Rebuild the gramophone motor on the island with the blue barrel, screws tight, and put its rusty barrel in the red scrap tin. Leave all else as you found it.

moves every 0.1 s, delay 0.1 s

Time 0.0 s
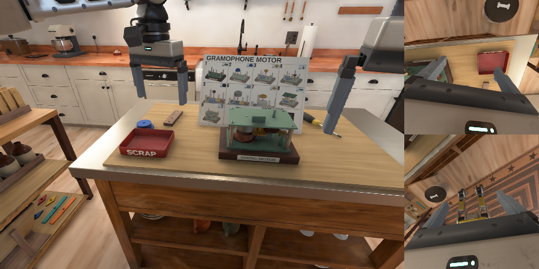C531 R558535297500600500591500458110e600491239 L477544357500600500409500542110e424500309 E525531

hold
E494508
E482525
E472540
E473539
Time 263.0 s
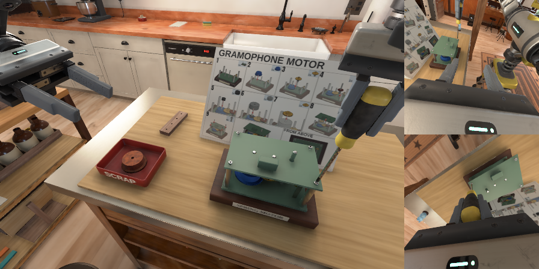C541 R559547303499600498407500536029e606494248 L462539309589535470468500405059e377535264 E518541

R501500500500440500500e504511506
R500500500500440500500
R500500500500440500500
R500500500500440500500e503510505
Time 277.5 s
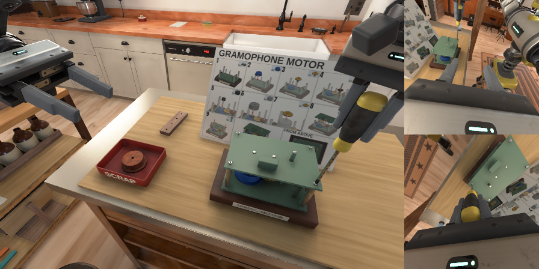C541 R559549303498600500461500592029e605490246 L462540309589535470468500405059e377535265 E518541

R499505500499544500500
R500505500499529500500
R500504500499513501500
hold
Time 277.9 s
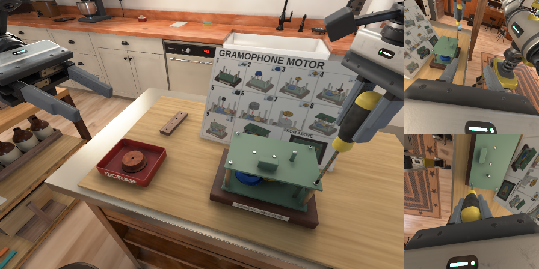C541 R559549303499600500491500600029e603488245 L462540309589535470468500405059e377535265 E518541

hold
R500497500500501501500
R500490500499500500500
R500484500500500500500
R500479500500496500500
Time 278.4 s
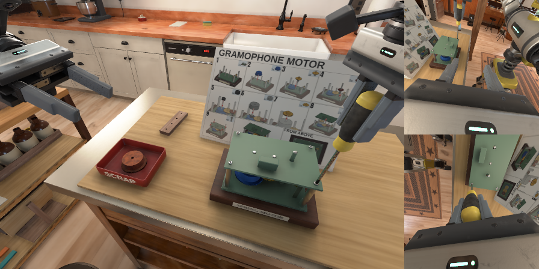C541 R559548303498600500491500600029e602487244 L462539309589535470468500405059e377535264 E518541

R501489504500478500500
R503498511500459499500
R505500514501450499500
R504499513501448499500e502511511
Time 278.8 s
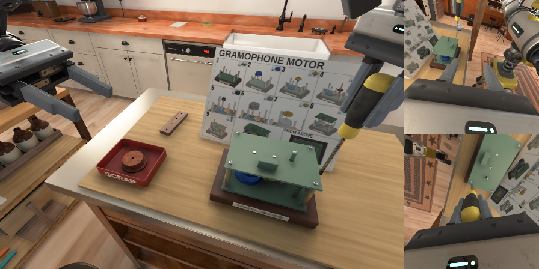C541 R560543306499600499452500588029e603490248 L462539309589535470468500405059e377535264 E518541

R504499512501448500500e500509510
R504500513501447499500
R504500514501447499500
R504499514500447499500
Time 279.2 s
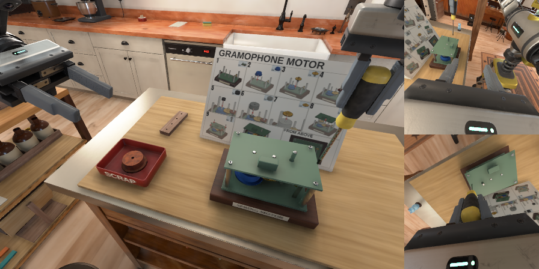C541 R562543312500600500402500519029e603495253 L462540309589535470468500405059e377535264 E518541

R505499513500447499500
R505499513500447499500
R504499513500448500500e497507509
R504499513500448500500
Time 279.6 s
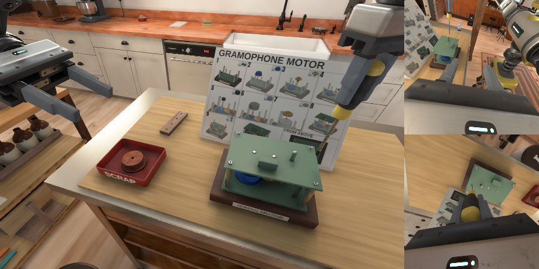C541 R564542318500600500417500444029e602500258 L462540309589535470468500405059e377535264 E518541

R504499513500447499500
R504499513500447499500
R504499513500447499500
R504499513500447499500
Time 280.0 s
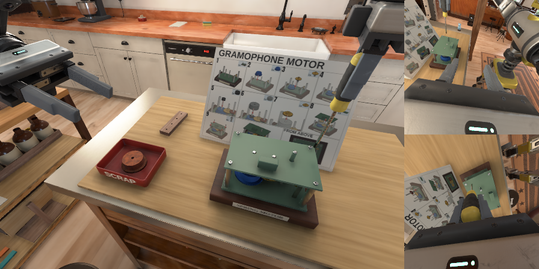C541 R566542323501600500471501404029e600503262 L462540309589535470468500405059e377535264 E518541

R504499513499448499500
R504500512499452499500e493502507
R502500507500470499500
R501499502500489500500
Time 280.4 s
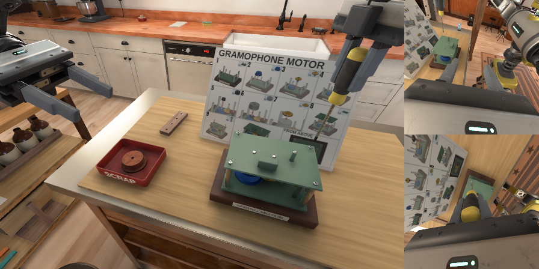C541 R568542328502600500541499409029e597505265 L462540309589535470468500405059e377535264 E518541

hold
hold
R499508500501495499500
R499516499501491499500
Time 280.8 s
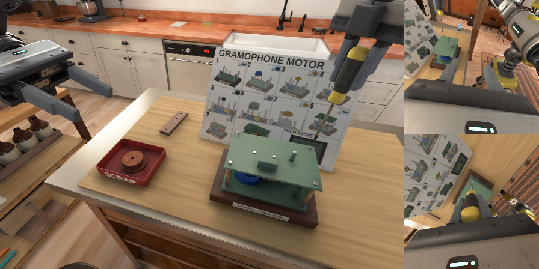C541 R568542328502600501545500411029e598505265 L462540309589535470468500405059e377535264 E518541

R500518499
R501515500500502500500
R500508500500524500500
R500504500500547500500
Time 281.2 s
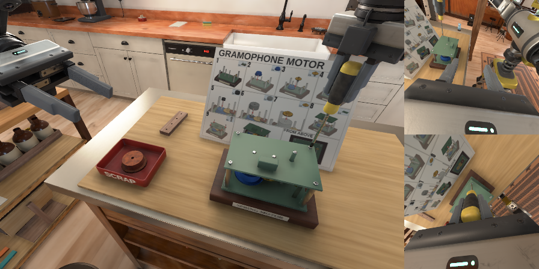C541 R567548328503600502546500411029e599508265 L462540309589535470468500405059e377535265 E518541

R500504500499558500500
R500504500499561501500
R500504499500561501500e498494499
R500504499500561500500e498493498
